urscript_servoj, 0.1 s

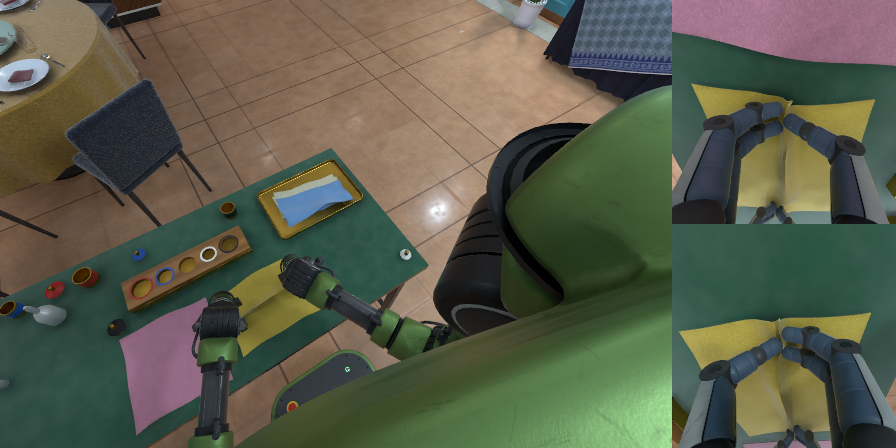R joints -26 -15 104 -21 -55 -145, 397 -99 15, -1 0 -100, -100 2 1, 0, tips 0 -11 139, 12 6 141, -12 4 141. L joints -25 -15 104 -19 -54 -150, 401 100 15, -1 0 -100, 100 -2 -1, 0, tips 0 8 139, 12 -10 142, -12 -7 142. Torso joints 713. Base. Head -32 60. Camera 88 -36 902, 42 -27 -87, -53 -85 0
servoj([-0.4623, -0.2700, 1.8226, -0.3692, -0.9594, -2.5394]) # right
rq_move(255) # right
set_thumb([0.000, -0.011, 0.139]) # right
set_index([0.012, 0.006, 0.141]) # right
set_middle([-0.012, 0.004, 0.141]) # right
servoj([-0.4392, -0.2662, 1.8184, -0.3236, -0.9365, -2.6153]) # left
rq_move(255) # left
set_thumb([0.000, 0.008, 0.139]) # left
set_index([0.012, -0.010, 0.142]) # left
set_middle([-0.012, -0.007, 0.142]) # left
set_torso([0.713])
set_base([0.000, 0.000, 0.0000])
set_head([-0.5589, 1.0468])

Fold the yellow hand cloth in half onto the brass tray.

servoj([-0.4627, -0.2677, 1.8128, -0.3710, -0.9523, -2.5361]) # right
set_thumb([0.000, -0.004, 0.138]) # right
set_index([0.012, -0.001, 0.140]) # right
set_middle([-0.012, -0.005, 0.139]) # right
servoj([-0.4367, -0.2633, 1.8044, -0.3238, -0.9264, -2.6145]) # left
set_thumb([0.000, 0.002, 0.138]) # left
set_index([0.012, -0.002, 0.141]) # left
set_middle([-0.012, 0.000, 0.140]) # left
set_base([0.000, 0.000, 0.0001])
set_head([-0.5569, 1.0472])
